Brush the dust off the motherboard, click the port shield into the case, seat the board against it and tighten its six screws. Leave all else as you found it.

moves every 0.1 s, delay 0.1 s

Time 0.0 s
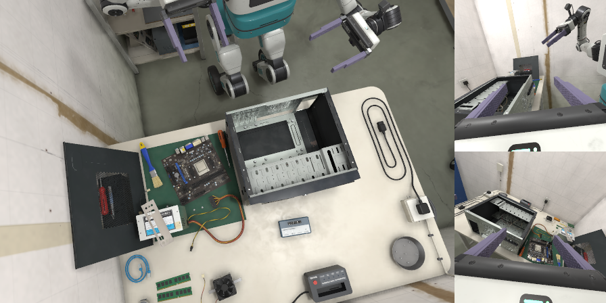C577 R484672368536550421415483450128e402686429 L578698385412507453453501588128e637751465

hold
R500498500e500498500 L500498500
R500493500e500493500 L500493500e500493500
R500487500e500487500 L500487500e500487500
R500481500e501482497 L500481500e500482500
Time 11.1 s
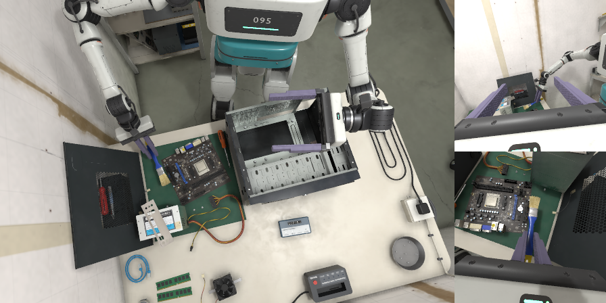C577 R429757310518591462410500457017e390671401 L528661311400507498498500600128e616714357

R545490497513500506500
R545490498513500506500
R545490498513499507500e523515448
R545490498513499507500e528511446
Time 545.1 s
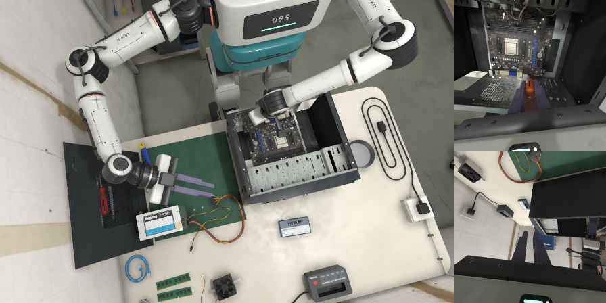C577 R488696270584553484518500598016e405660351 L532739342495598517410503456020e596632347

L498502499499510501500
L504502497499510503500
L502502500499509503500
L497502503499509501500
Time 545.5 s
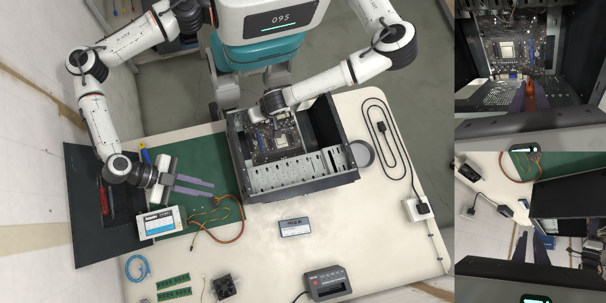C577 R488696270583553484518500598016e405660351 L532739342495598517405500470020e597634347

L497502500499509501500
L502502495499509502500
L503502496499509502500
L501502500498509501500
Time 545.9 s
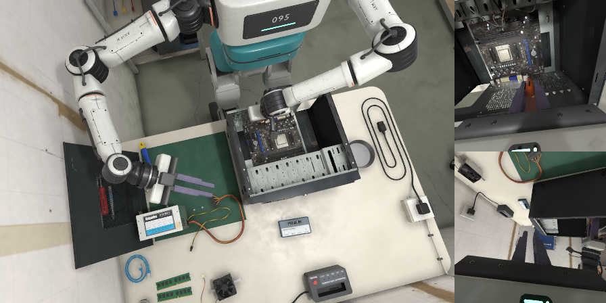C577 R488696270584553484518500598016e405660351 L532739342495598518402498482020e598636347

L500502501498506500500
hold
hold
L501502500499504500500
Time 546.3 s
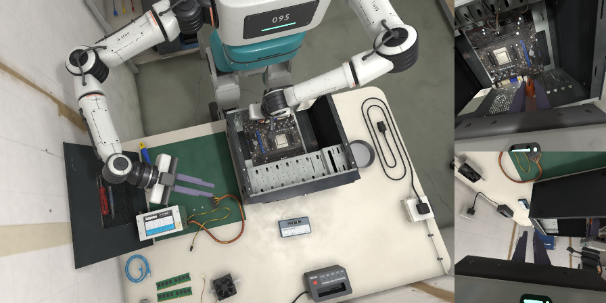C577 R488696270584553484518500598016e405660351 L531739342495598517401497488020e598636347

L501502500499508501500
L503502502499509501500
L503502503499509501500
L499502500499510501500
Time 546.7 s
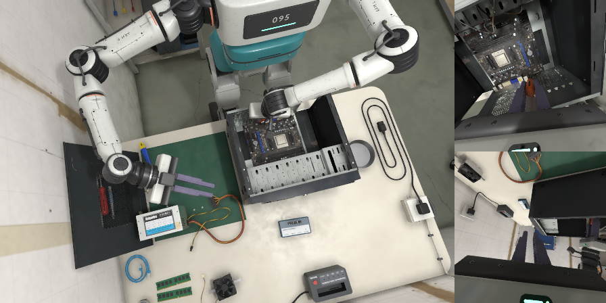C577 R488696270584553484518500598016e405660351 L532739342494598516400494500020e599636347

L496502497500510500500
L500502498500509501500
L505502500499509502500
L501502501498509502500
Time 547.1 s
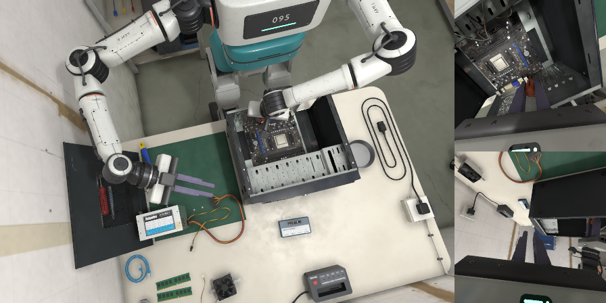C577 R488696270584553484518500598016e405660351 L532739342495598518401492514020e600638346

L496502501498510500500
L499502499499510500500
L505502497499509502500
L503502500499509503500
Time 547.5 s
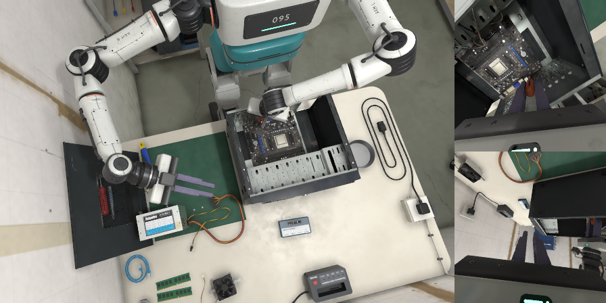C577 R488696270584553484518500598016e405660351 L531739342496598517404491527020e600639346

L498502503499509501500
L498502500499510500500
L501502495499510501500
L503502499499509502500
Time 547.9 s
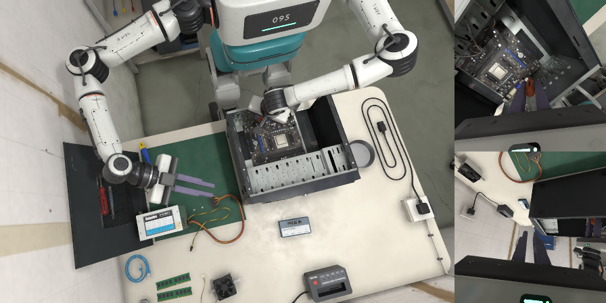C577 R488696270584553484518500598016e405660351 L531739342496598517409489540020e600640346

L502502505498509502500
L500502503498509501500
L500502499500509500500
L500502498501506500500
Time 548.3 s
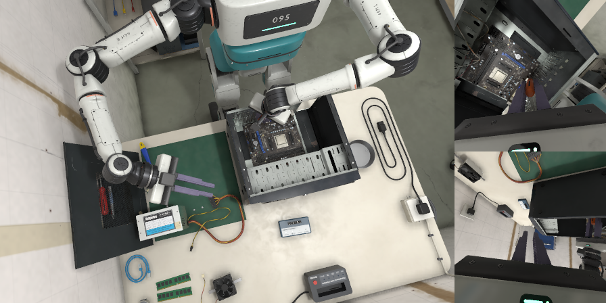C577 R488696270584553484518500598016e405660351 L531739342495599516415487551020e601641346

hold
hold
L500502500499504500500
L500502499499508501500
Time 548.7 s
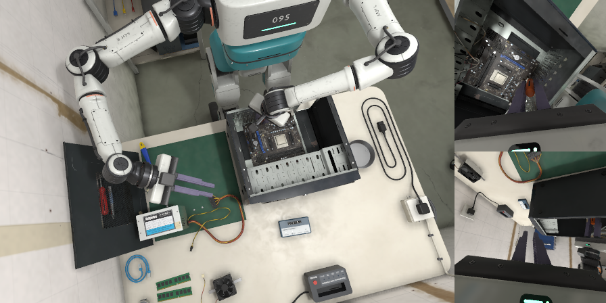C577 R488696270584553484518500598016e405660351 L531739342496598517417487555020e601641346

L498502498499509501500
L497502498499509502500
L501502499498509502500
L505502501498509503500
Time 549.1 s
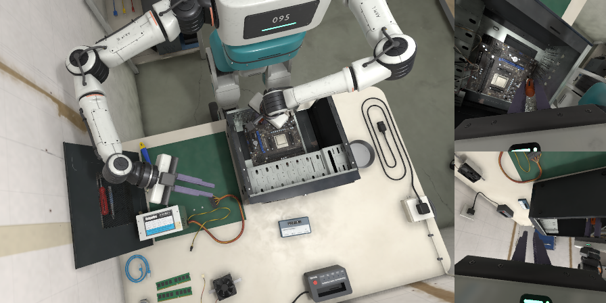C577 R488696270584553484518500598016e405660351 L531739342497598518426485565020e601642346

L501502501498509502500
L496502501499509501500
L499502498499510501500
L504502497499510502500
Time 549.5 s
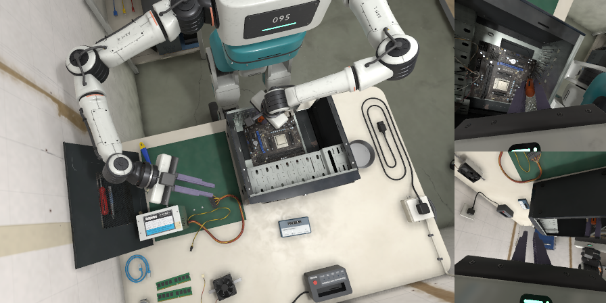C577 R488696270584553484518500598016e405660351 L531739342496598517436485575020e601643346

L502502500499509502500
L498502503498509501500
L498502499498510501500
L501502495500509502500
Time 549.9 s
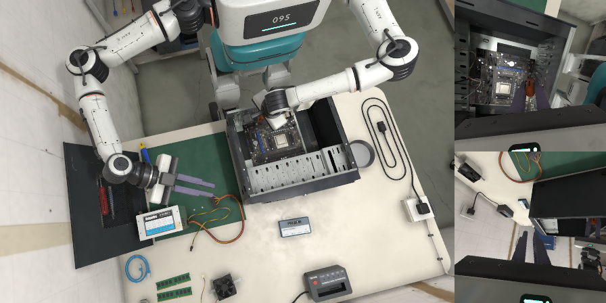C577 R488696270584553484518500598016e405660351 L531739342496599516447484583020e602644345

L502502499500509502500
L501502504498509502500
L499502501498509501500
L497502495499510501500
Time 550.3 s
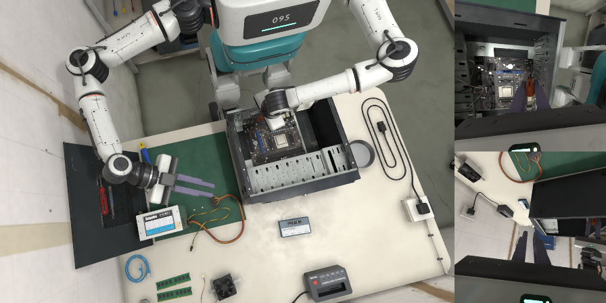C577 R488696270584553484518500598016e405660351 L532739342495599516459483590020e603645345

L499502496500510501500
L500502500498508502500
L501502501497505502500
hold
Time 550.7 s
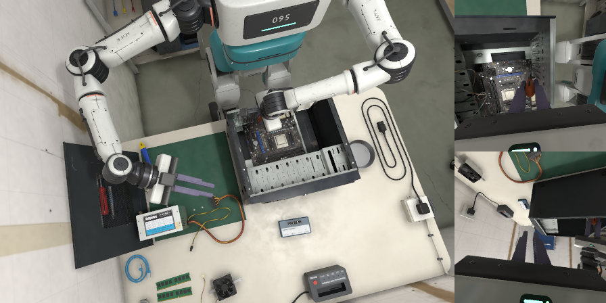C577 R488696270584553484518500598016e405660351 L531739342496598517472483594020e603646345

hold
hold
L500502499499504501500
L500502500499508501500
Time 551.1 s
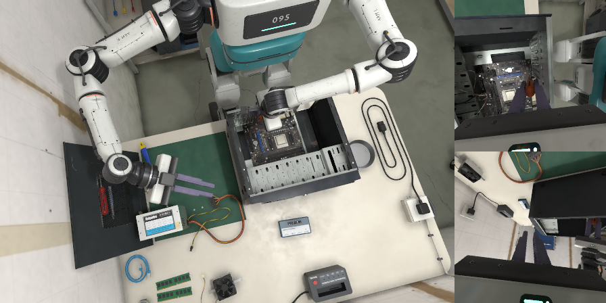C577 R488696270584553484518500598016e405660351 L531739342496598517473482595020e603646345

L503502500499509502500
L504502500499509502500
L499502500499509501500
L494502501499510500500
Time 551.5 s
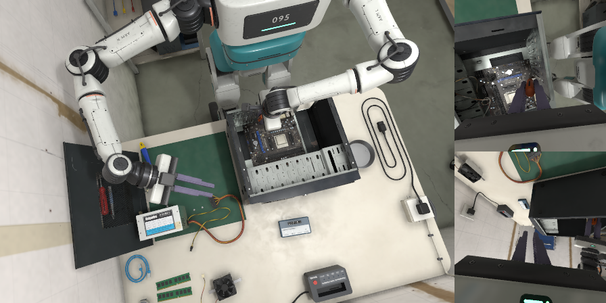C577 R488696270584553484518500598016e405660351 L532739342494598517486482597020e604647345

L498502499499510501500
L504502497499509503500
L503502500499509502500
L498502503498509501500
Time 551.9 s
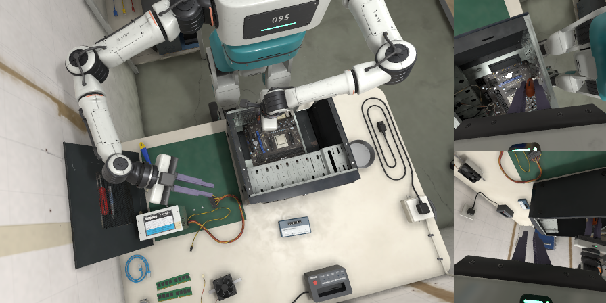C577 R488696270584553484518500598016e405660351 L532739342494598518500482598020e605648345

L498502499498509500500
L502502495499510501500
L502502499499509502500e501500500
L501502504498509502500
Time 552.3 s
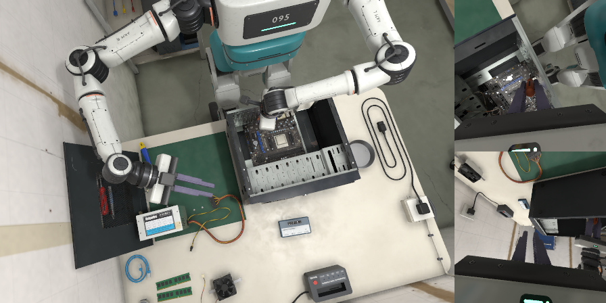C577 R488696270584553484518500598016e405659351 L531739342495598518514483597020e604648345

L499502500498510501500
L498502495500509501500
L501502498500509501500
L504502503498509502500
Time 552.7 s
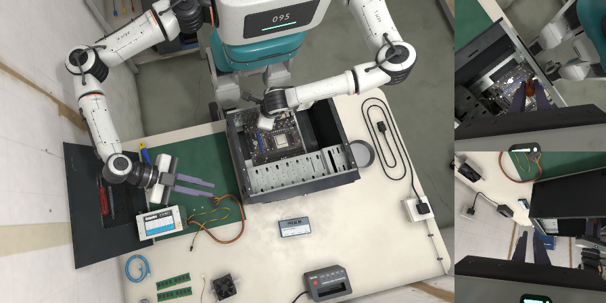C577 R488696270584553484518500598016e405659351 L531739342496598518527483595020e604649345

L503502502498509502500
L500502499499509501500
L499502498500506499500
hold
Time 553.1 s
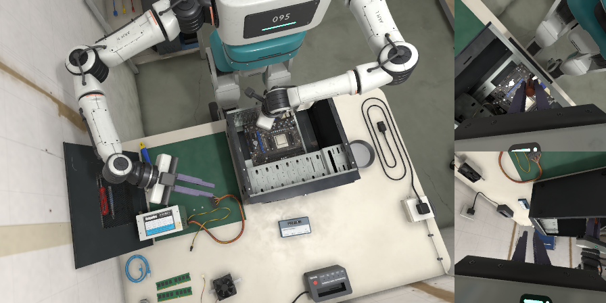C577 R488696270584553484518500598016e405659351 L531739342495598517540486591020e604649345

hold
hold
L501502499499504501500
L500502499499508501500
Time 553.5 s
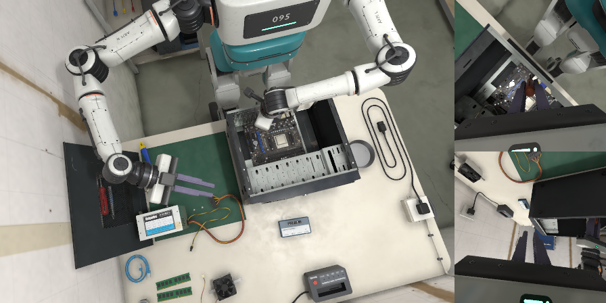C577 R488696270584553484518500598016e405659351 L531739342496598517541486590020e604650345

L498502500498509501500
L496502501498509501500
L501502498499509502500
L505502496499509503500
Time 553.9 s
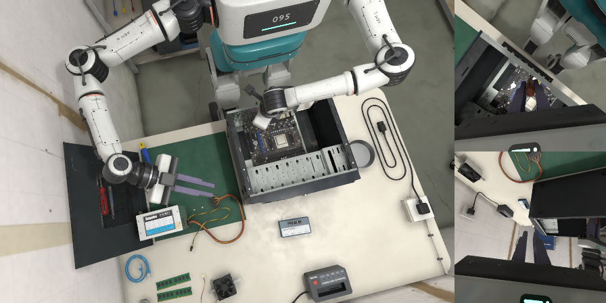C577 R488696270584553484518500598016e405659351 L531739342497599517553487584020e604650345

L502502500499509503500
L498502503498510501500
L498502499498510500500
L501502495499509501500
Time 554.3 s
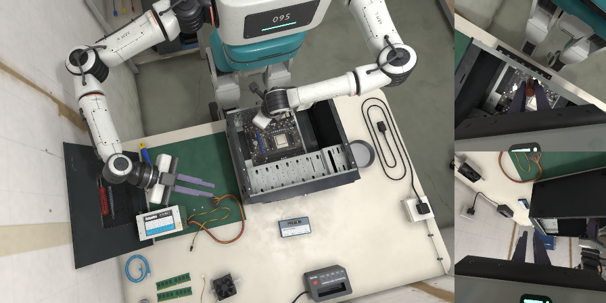C577 R488696270584553484518500598016e405659351 L531739342496599517564490576020e604651345

L503502499499509502500
L501502504498509502500
L499502500498509501500
L498502495499510501500
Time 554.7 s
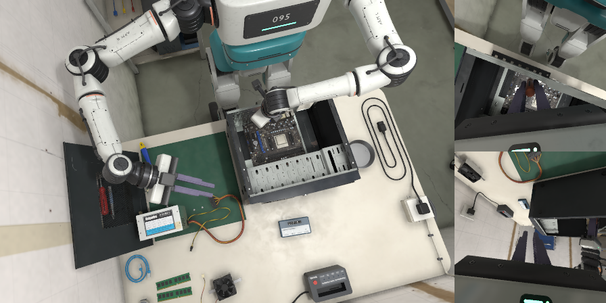C577 R488696270584553484518500598016e405659351 L531739343495599516574492567020e605651345

L501502498500509502500
L504502503498509502500
L500502501498509502500
L495502497499509501500
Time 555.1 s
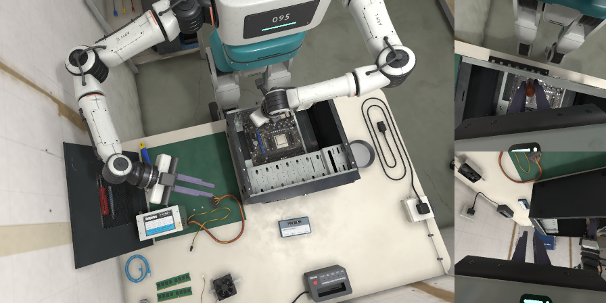C577 R488696270584553484518500598016e405659351 L532739343495599516583495556020e606652345

L496502497499509501500
L501502499498509502500
L503502500499506502500
hold
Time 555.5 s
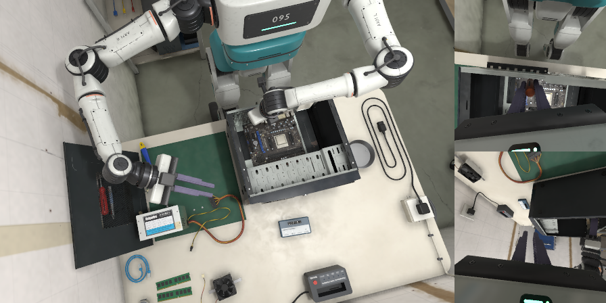C577 R488696270584553484518500598016e405659351 L531739342495598517589496545020e606653345

hold
L500502499499500499500
L501502499499501499500
L501502499499504500500
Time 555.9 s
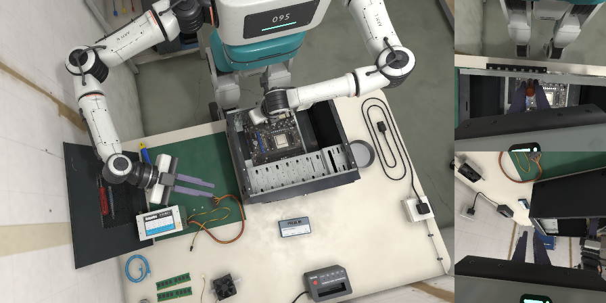C577 R488696270584553484518500598016e405659351 L531739342495598518590497544020e605653345

L501502499498507501500
L503502498498509501500
L505502497499509501500
L501502500498509501500
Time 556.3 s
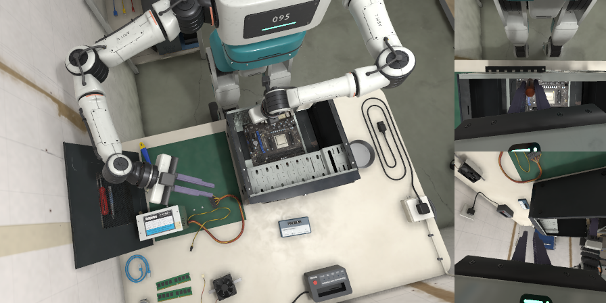C577 R488696270584553484518500598016e405659351 L532739342494598518594499534020e607654346

L497502504498509500500
L498502499498510500500
L502502495499510501500
L503502499499509502500
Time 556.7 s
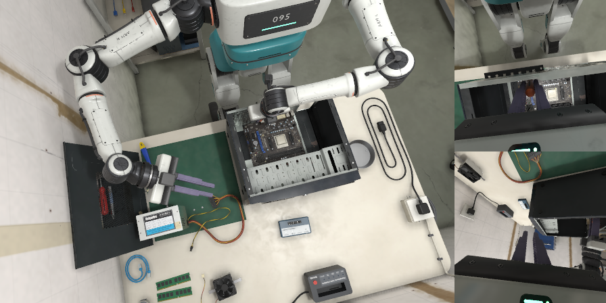C577 R488696270584553484518500598016e405659351 L531739342496598517598500521020e606654345

L501502504498509501500
L499502500498509501500e495498499
L499502495500510501500
L502502498500509501500
